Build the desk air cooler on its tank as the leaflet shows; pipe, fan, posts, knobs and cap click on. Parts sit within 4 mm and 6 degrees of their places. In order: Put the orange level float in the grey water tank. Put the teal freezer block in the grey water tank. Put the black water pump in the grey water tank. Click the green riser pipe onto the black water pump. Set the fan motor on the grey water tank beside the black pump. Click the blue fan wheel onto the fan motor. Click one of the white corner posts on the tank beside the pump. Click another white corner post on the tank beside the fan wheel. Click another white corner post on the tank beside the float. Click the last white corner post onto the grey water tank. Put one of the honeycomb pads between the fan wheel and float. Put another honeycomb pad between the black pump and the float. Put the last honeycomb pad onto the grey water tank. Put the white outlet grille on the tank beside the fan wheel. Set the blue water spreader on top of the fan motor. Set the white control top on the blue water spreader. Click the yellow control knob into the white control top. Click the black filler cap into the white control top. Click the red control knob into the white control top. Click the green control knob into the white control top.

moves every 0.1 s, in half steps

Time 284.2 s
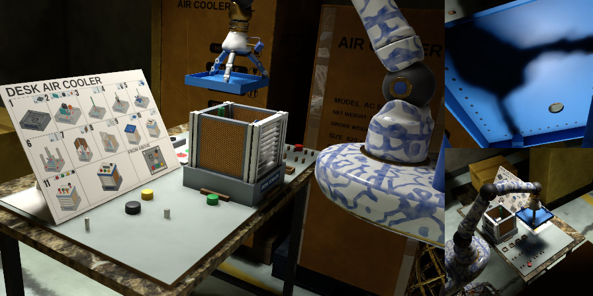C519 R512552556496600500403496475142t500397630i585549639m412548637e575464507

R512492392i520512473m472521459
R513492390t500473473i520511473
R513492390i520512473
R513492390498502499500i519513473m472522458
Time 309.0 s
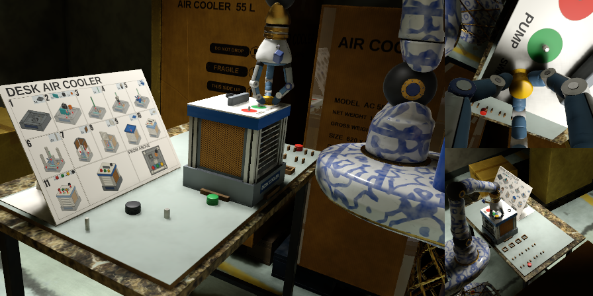C519 R532552498499600500414499551019t500484644i517510645m486508645e602451478

R498498499t500505498i492495497m508495497
R500496500t500499500i500500501m500499500
Ri500500499m500500499
Rt500499499i500500499m500500499
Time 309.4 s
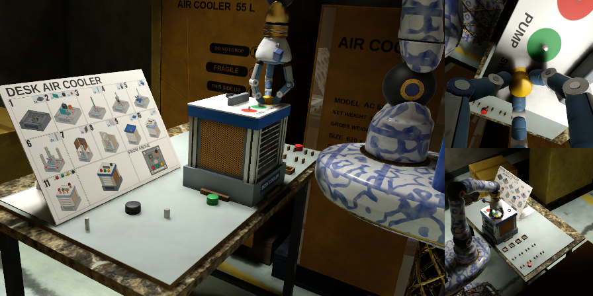C519 R532552498500600500414500551025t500481645i520511646m483510646e603451478

Rt500499499i501500499m500500499
Rt500493501i505503500m493504500
R500498500t500484501i512507500m486508500
R497488501t500487502i510506501
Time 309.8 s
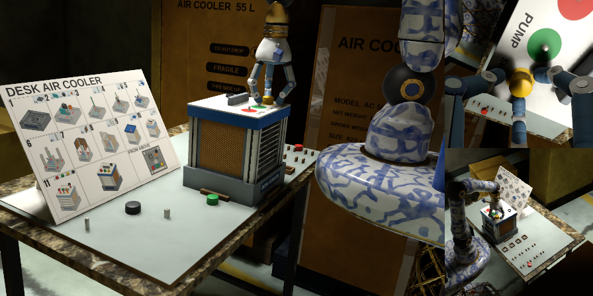C519 R532551498500600500414500551045t500470646i527516646m474515646e603451478

R496474501t500493501i505503501m493504501
R491454495
R481440487
R451450465500498500500
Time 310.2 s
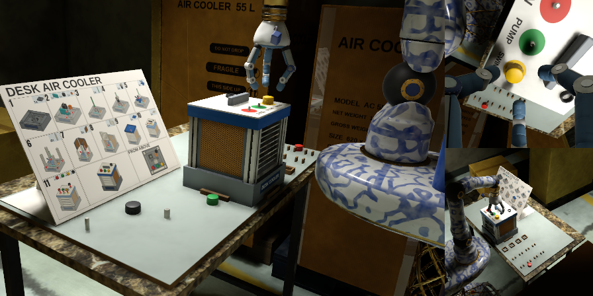C519 R529541496499600500414499551053t500466647i530517647m470518647e605451477

R418472445501494498500
R399496433501492498500
R394512429500490500500
R395524427499490502500
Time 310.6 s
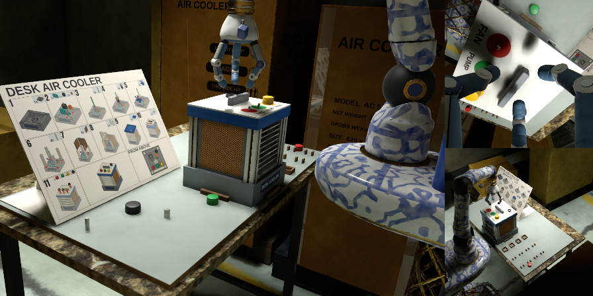C519 R510540483501600501412501547053t500466647i530517647m470517647e588453479

R396528428497490501500
R396530430497490501500
R396532430499488504500
R396534428499488504500
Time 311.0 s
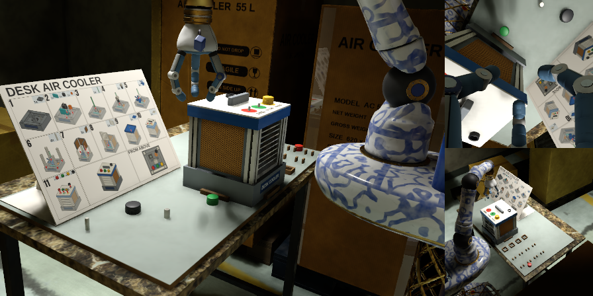C519 R485547466501600500408501538053t500466647i530517647m470517647e566463477

R398538431499490502500
R404554435499490502500
R413574441499490502500
R429594451499490502500
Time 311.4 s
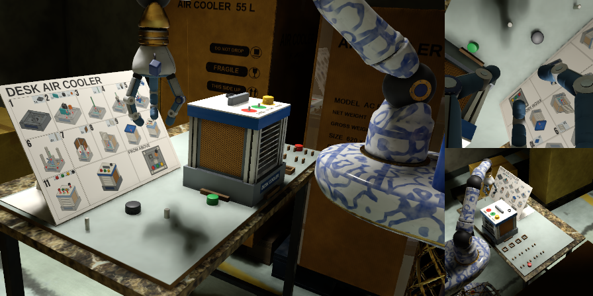C519 R465560452502600499405502532053t500466647i530517647m470517647e545481470

R445610463499490504500
R460618475499492504500
R472620483
R483610489501498503500
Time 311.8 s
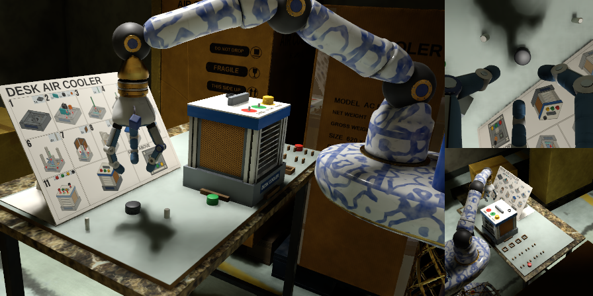C519 R458585447502600499404502528053t500466647i530517647m470517647e534498466

R491594495
R498572499499498502500
R499552502
R499526502
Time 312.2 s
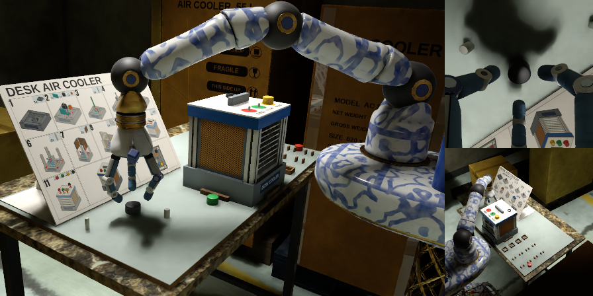C519 R457599447501600499404501527053t500466647i530517647m470517647e531507465

hold
hold
hold
R500516500499500502500t500503500i497498500m503498500
R499532497t500505500i495497500m505497500
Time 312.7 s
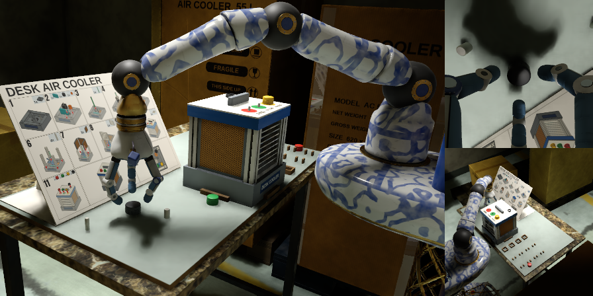C519 R457601447500600499404500527051t500467647i529517647m471517647e531507465

R501532498t500505500m505497500
R501522498t500505500i495497500m505497500
R500510500t500505500i495497500m505497500
Rt500505500i495497500m505497500
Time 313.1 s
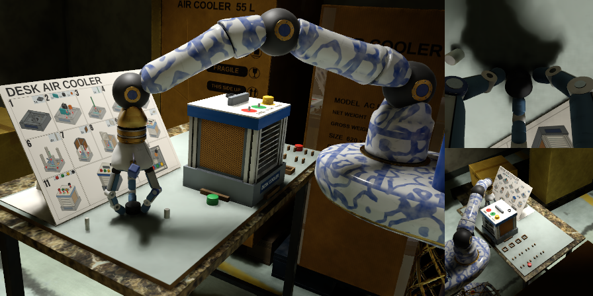C519 R457606446500600499404500527037t500474647i523513647m477513647e530510464

Rt500505500i495497500m505497500
Rt500505500i495497500m505497500
Rt500501499i498499499m502499499
Rt500505498i493496497m507496497
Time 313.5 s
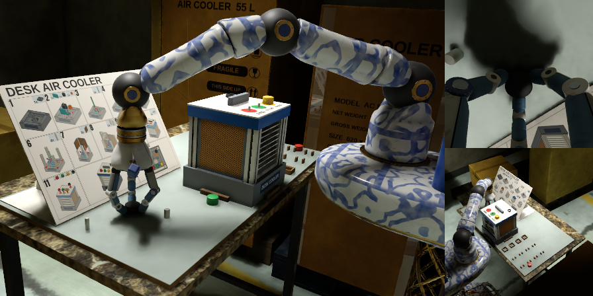C519 R457606446500600499404500527031t500477647i520512647m480512648e530510464

Rt500509496i488493494m512493494
Rt500511495i486492492m515491492
R502494501i486492493
R502468501
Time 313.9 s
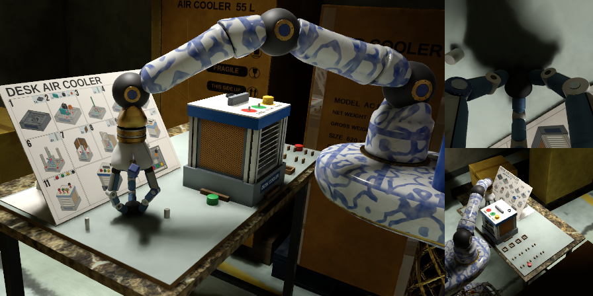C519 R457606446500600499404500527028t500478646i519511646m481511647e530510464

R502436501i487493494m514492493
R505404504
R507382509
R512370515
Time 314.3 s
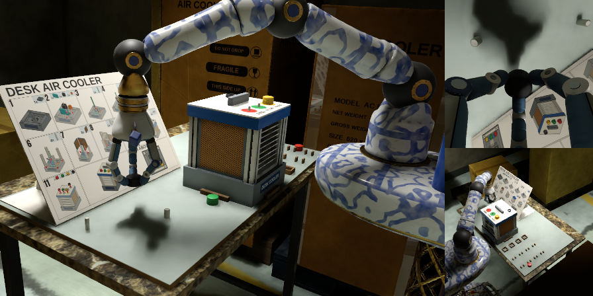C519 R458586447499600499404500527028t500478646i519511646m481511646e534499466

R519366524
R531374537
R543382552
R556404569
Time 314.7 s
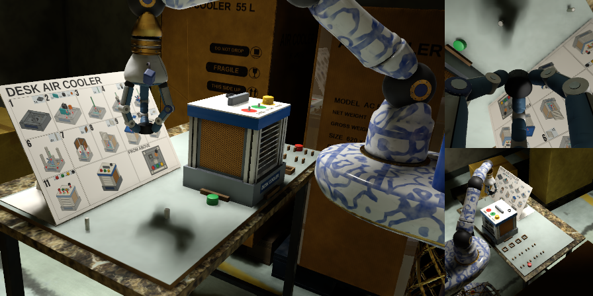C519 R464559455499600499404499527028t500478646i519511646m481511646e544482471

R568426589
R578454601501502498500
R583476605
R586488608
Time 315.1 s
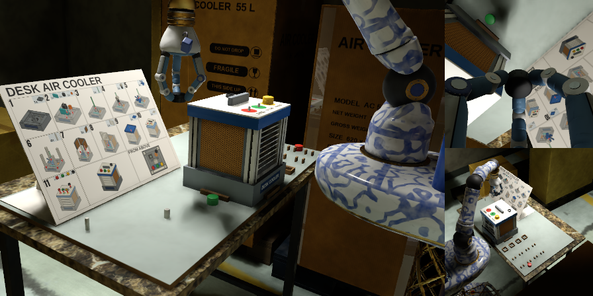C519 R477548472499600499404499527028t500478646i519511646m481511646e560466480

R585490610
R585490610
R583492605
R573494593
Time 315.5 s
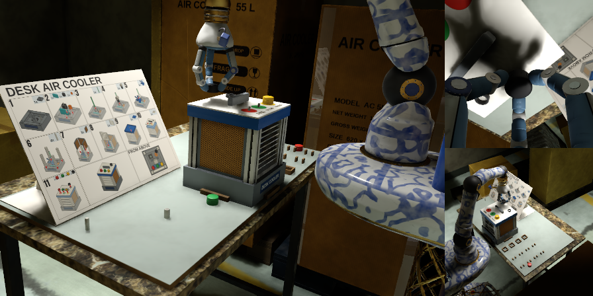C519 R498545498499600499404499527028t500478646i519511646m481511646e576458486

R562498580
R543506556
R524512532
R510510514
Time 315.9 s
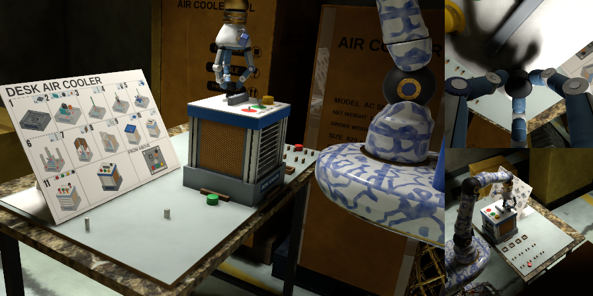C519 R508546511499600499404499527028t500478646i519511646m481511646e582456487

hold
hold
R500500500
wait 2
Rt500519491i476487486m524485485
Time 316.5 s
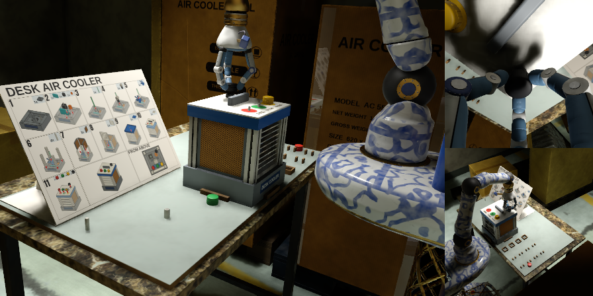C519 R508547512500600499404500527028t500478646i519511646m481511646e582456488

R498504499t500530483i464480472m536478471
R499508497t500534478i460477465m541476463
R501510498t500534478
R500510500
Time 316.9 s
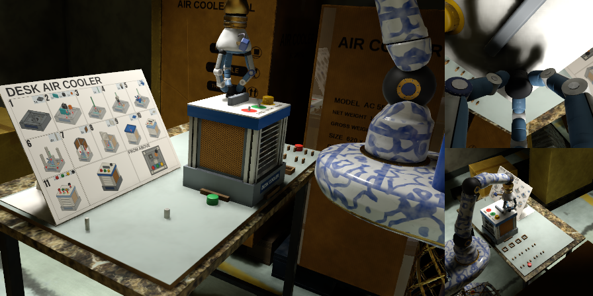C519 R508548511500600500404500527026t500479645i518510646m481511646e581456488

R499510502
R500512500
R500512500
R500510500
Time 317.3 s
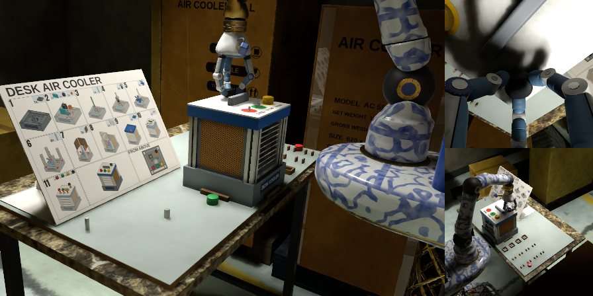C519 R508551511500600499404500527026t500479645i518510646m481511646e580457488

R500510500
R502512501
R502516501
R500518500501502498500
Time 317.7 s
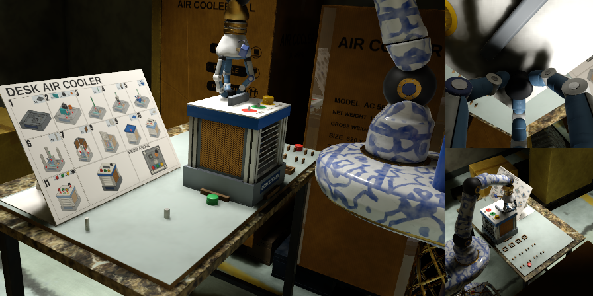C519 R508552511499600500404499528026t500479645i518511645m481511646e580457488

R500522500
R500526500
R500526500
hold
hold
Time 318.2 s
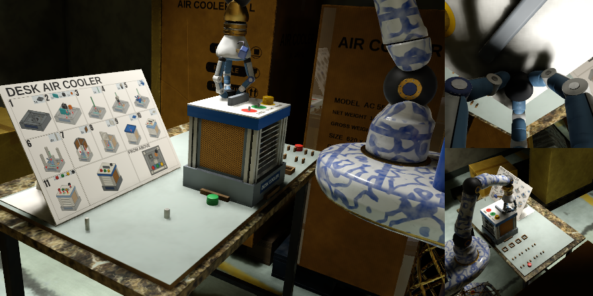C519 R508552511499600500404499528026t500480645i518511645m481511645e580457488

R500510500t500519491i475485485m526485485
R500498500t500502499i497498499m503498499
R500498500t500499500i499500500m500499500
Rt500499500i500501500m499500500
R500502500i500501500
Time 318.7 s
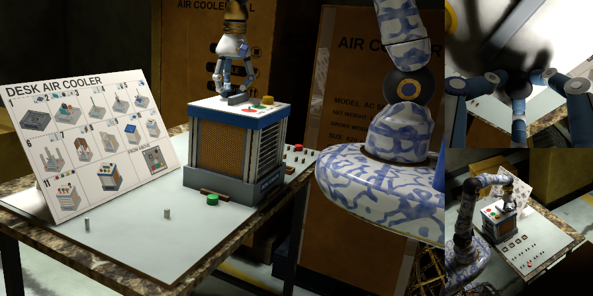C519 R508552511500600500404500528031t500477645i520512646m479512646e580457488

Rt500499500i501501500m499501500
Rt500493500i506504500m495503500
R500498500t500491500i508504500m494504500
R500490500t500494501i506503501
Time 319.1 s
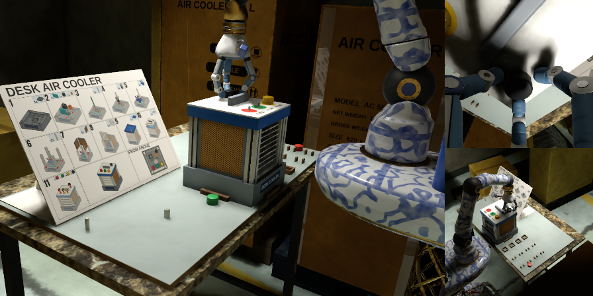C519 R508552511500600500404500528044t500469646i526515646m474515646e580457488

R502478501t500498501
R505458504
R511448510500498500500
R531464531500494500500
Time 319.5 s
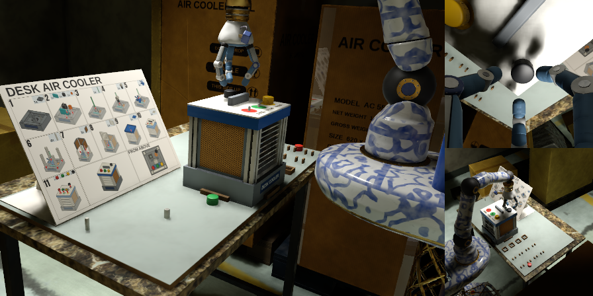C519 R510543513500600500404500527047t500469646i528516647m473516646e583455487

R555492554500488500500
R571524568500480500500
R579548576500472500500
R581560576501468498500
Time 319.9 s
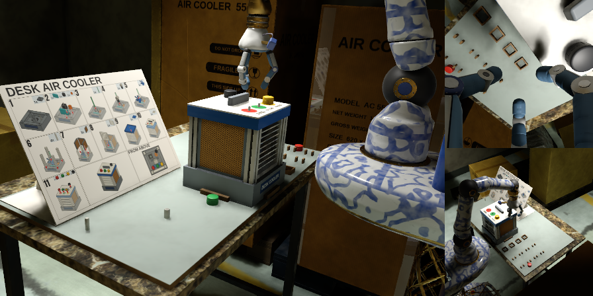C519 R526549528499600500401499510047t500469646i528516647m472516646e590454488

R580566578501468498500
R577566575501468498500
R577566575500468500500
R578566573500466500500
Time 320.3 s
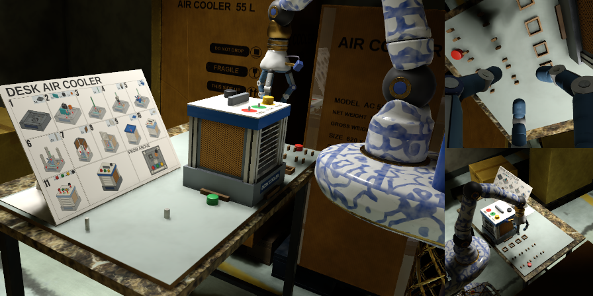C519 R543564545499600499401499486047t500469646i528516647m472516646e590455495

R578566573501468498500
R578568573501468498500
R577570575501468498500
R576572572502468501500
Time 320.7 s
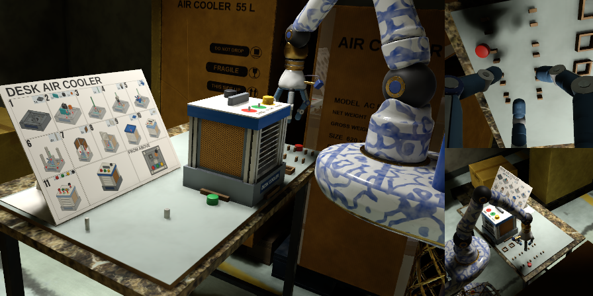C519 R560579561500600499407500463047t500469646i528516647m472516646e589459507

R572572567502470501500
R557570555503480499500
R541566540503490499500
R523554523
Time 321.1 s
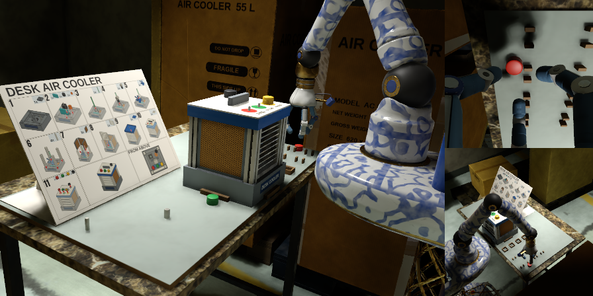C519 R572594572500600499413500451047t500469646i528516647m472516646e590467522

R509540510502498501500
R501522503
R500508500
hold
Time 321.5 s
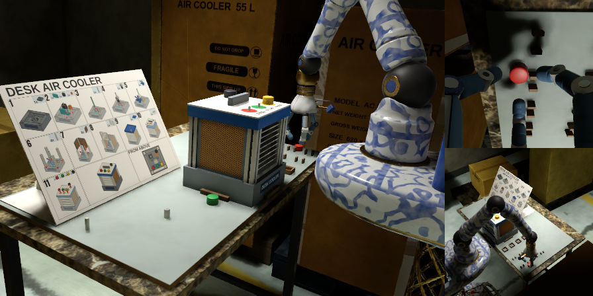C519 R573599572500600500413500450047t500469646i528516647m472516646e589470526

hold
R500516500t500502500i497498499m501499500
R500534500500502500500t500505500i495497499m503498500
R497532501i496497500
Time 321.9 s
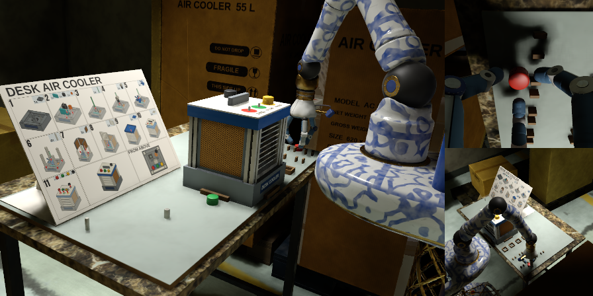C519 R573603572500600500413500451041t500472646i524514646m474515646e589472528

R498522499t500504500i497498500m503498500
R500512500t500504500i497498500m503498500
Rt500504500i496498500m503498500
Rt500504500m503498500
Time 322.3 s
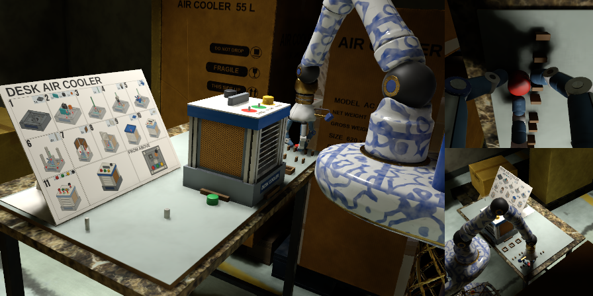C519 R573606572500600500413500451032t500477646i521512646m478513646e588474530

R501498498t500504500i496498500m503498500
Rt500504500i496498500m503498500
Rt500504500i496498500m503498500
Rt500502500i499499500m503498500
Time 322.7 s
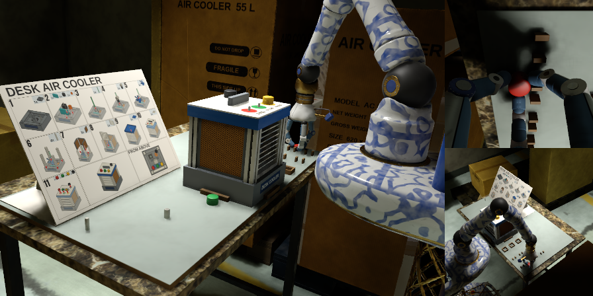C519 R573605572500600500413500451025t500481647i517511647m481511646e588474530

Rt500499500i501500500m503498501
Rt500503499i497497498m502499499
Rt500507497i491494496m506497497
Rt500509496i489494495m508496495
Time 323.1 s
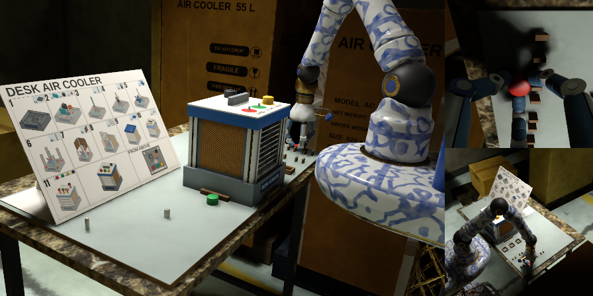C519 R573605572500600500413500451023t500481646i517510646m482510646e588474530

Rm508495496
hold
hold
R500470500
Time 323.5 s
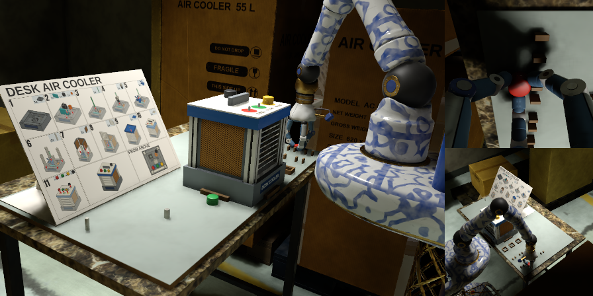C519 R573605572500600500413500451022t500482646i516510646m482510646e588474530

R497438497
R491410484
R482396468t500508497i490493495m509495496
R471394447t500509496i488492494m511494495
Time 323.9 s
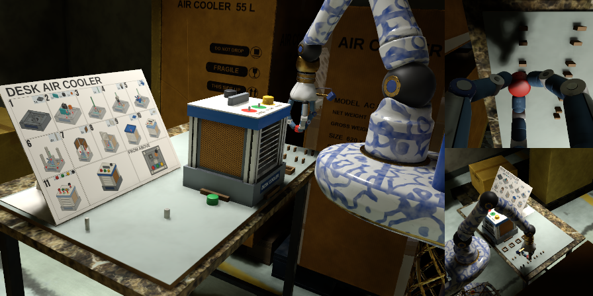C519 R570585567500600501413500451022t500482646i516510646m482510646e591464518

R461400431t500510496i487492493m512493494
R454414415
R448426404
R443434398
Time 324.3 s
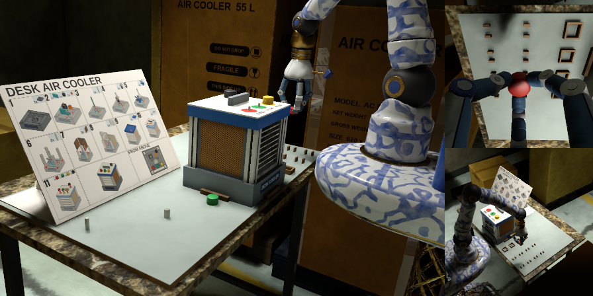C519 R559566549500600501413500451022t500482646i516510646m482510646e596454497

R443440398
R442444396496500499500
R443444394
R441442393
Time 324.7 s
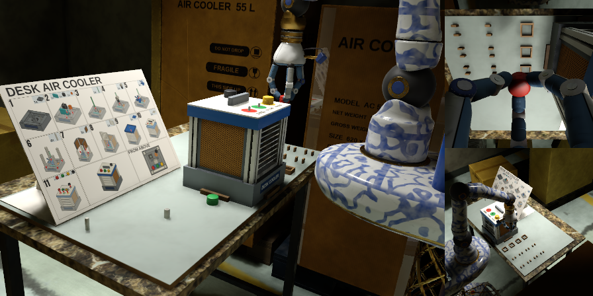C519 R547554526500600500413500451022t500482646i516510646m482510646e602451483

R440442395
R440442395
R443442394
R443444394
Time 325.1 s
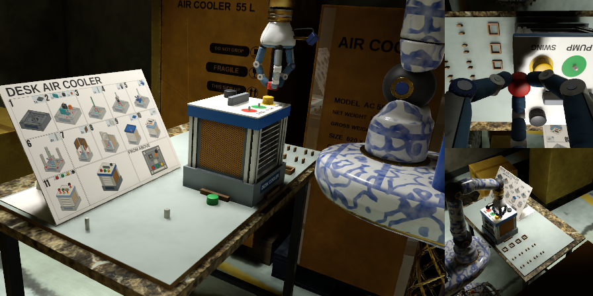C519 R534541503500600500413500451022t500482646i516510646m482510646e606451476

R441448393
R439464393
R440484395
R454520417
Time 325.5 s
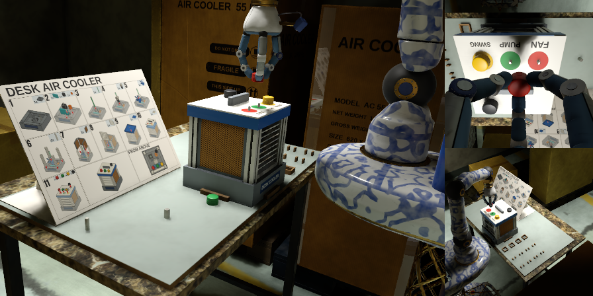C519 R522535481501600499413500451022t500482646i516510646m482510646e601451476

R469550444
R484554473497500501500
R495546490
R499526497
